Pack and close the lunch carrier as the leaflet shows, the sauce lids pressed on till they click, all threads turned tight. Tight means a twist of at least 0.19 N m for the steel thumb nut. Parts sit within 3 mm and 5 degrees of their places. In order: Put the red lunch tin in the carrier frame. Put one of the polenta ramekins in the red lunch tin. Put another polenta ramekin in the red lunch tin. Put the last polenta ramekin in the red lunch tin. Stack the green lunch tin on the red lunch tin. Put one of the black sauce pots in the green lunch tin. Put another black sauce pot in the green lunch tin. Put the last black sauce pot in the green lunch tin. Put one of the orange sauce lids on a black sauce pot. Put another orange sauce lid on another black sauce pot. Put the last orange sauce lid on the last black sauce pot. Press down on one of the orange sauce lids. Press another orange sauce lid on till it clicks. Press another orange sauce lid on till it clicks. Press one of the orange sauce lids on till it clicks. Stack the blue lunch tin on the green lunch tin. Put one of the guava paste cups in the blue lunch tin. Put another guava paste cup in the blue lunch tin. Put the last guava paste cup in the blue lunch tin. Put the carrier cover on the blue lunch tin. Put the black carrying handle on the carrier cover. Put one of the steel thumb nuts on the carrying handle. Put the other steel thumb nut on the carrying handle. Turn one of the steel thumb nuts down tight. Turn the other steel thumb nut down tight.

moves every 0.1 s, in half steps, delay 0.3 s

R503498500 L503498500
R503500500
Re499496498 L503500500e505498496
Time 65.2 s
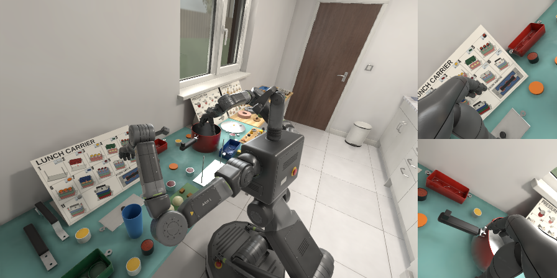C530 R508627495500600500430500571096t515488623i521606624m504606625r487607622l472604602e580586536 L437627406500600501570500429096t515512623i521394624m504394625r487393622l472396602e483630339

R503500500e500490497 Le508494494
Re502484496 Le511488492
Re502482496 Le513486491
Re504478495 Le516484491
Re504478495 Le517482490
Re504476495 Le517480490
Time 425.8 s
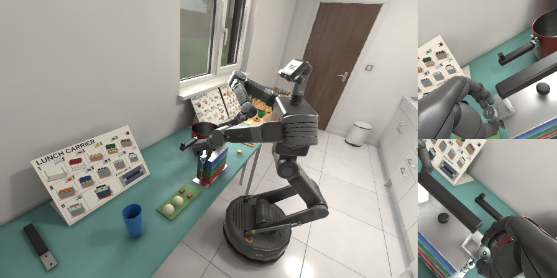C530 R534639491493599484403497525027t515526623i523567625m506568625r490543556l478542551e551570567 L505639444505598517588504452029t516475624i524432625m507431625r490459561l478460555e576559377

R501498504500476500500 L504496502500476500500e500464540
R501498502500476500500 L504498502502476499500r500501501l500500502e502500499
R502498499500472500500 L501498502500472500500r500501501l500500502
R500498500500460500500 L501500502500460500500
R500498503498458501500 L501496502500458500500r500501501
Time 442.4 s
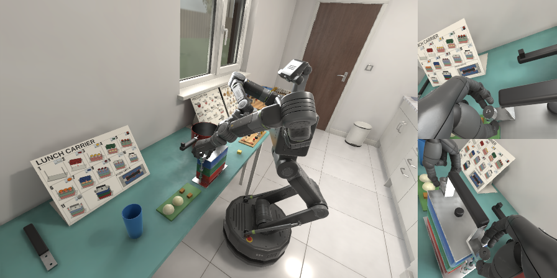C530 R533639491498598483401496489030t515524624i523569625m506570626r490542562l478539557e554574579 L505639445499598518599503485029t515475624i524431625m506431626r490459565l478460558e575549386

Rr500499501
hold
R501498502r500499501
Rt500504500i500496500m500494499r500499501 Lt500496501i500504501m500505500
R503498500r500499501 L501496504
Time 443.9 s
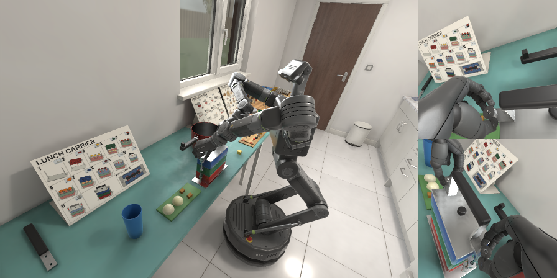C530 R534639491498599483400497495016t514531623i523562624m505563624r490540562l479539556e553574577 L504639445501598518598503480017t516469624i524437625m506437625r490460562l479460556e575546388

R500498500500538500500t502511497i499497499m499495498l500500498 L500498503501536502500t500494499i500502500r500499498l500499498
R499498498500546500500t501508498i499498500m500496499r500501497l500500498 L500498503500546500500
R499498498501550502500t501505499i499499500m501498499l500501498 L500500500500552500500t500493498i500500499m500501499l500499499
R500498500500552500500t502507499m501496499r499501499l500501499 L498498501500552500500t499496499m500501500r499498500
R501498502500560500500t503509498e493498433 L500498503500560500500r499499501l500500501
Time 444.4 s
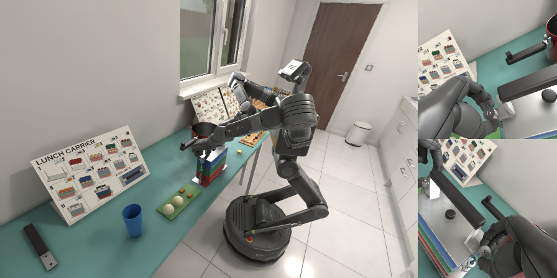C530 R534639491493598483402497520017t514530624i524562625m506563625r490541558l479540553e551572569 L504639445504598517590504458019t515471625i523438625m506437625r490460559l479460553e575552383

R503498500500572500500t503511497i500497499m500494498r499502499l500501500 L498498504500572500500t498494499r500499502l500501502
R502498499500580500500t502510497i500497499 L498498504500580500500t498489497i500504499m500504498r500500501
R502498499500572500500t502509498 L498498504500572500500t499485495i500505499m500506497r500499499l500500499
R500498500498558501500t502509498 L498498504500560500500t498487496r500499497
R500498500498534501500t503510497i499496499m499493497 L498498504500536500500m500505498l501499498
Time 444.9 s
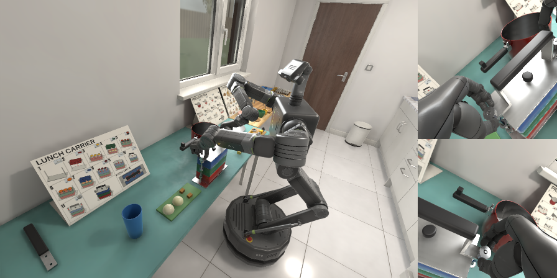C530 R534639490485598491431496572018t514530624i523563625m507564625r490542556l478541551e549573550 L504639445513598512550503414019t516471625i523437624m506436626r490458560l478460554e567576375

Rt503511497 Lr500499498
R501498502500502500500 Li499503499l500499499
Ll500499499
Rt502509498m500495498 Lt498491498i499502500m500504499
Rt500503500i500499500m500498500 Lt499497500i500501500m500501500
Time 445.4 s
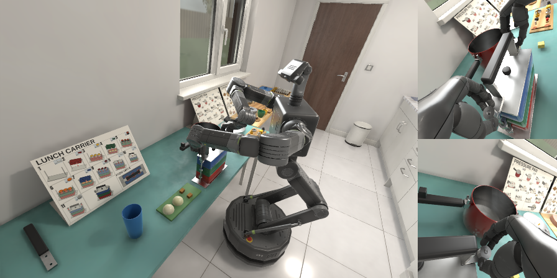C530 R534639490483598496459496591018t514530624i523563625m506563625r489543556l478542551e548575544 L504639445517598507517504402017t517470624i524438625m506437625r490457557l479459552e561578379

R500498503500494500500t500499500i500501500m500501500 L501498502498492501500t500501500i501500500m500499500l500501501
R498498504500458500500t500499500i500502500m500502500 L502498499498456501500t500501500i500499500m500499500
R499498506500422500500t500498500i500502500m500502500 L503500498498420501500t500501500i500498500m500498500
R502498506500414500500t500498500i500503500m500503500e509472570 L504498499500414500500t500502500i500497500m500497500l501500500
R504498505500424500500t500498499i500503500m500503500 L507496502500426500500t500503500i500497500m500496500
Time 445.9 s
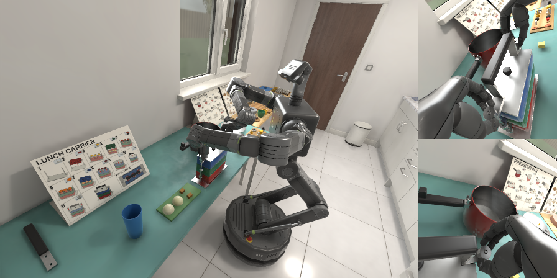C530 R534639490483598495455496589020t514529624i523563625m506564625r489543556l478542551e548574546 L504639445516598508523504403020t517472625i524437625m506436625r490457557l478459552e564577377

R501498504500430500500t500498499 L504496502500432500500
R500498503500444500500i500502500r500500501 L502498503500444500500t499502500r500502503l500500502e520430520
R500498503498462501500t500499500m500501500r500500503l500498504 L501498502500460500500i500498500m500499500r500501503l501503503
R501498502498474501500i500502500r500499504l500499503 L503498500500472500500r500502506l500502505e503432538
R501498502500476500500r501497504 L503498500500476500500t499501500l500501503
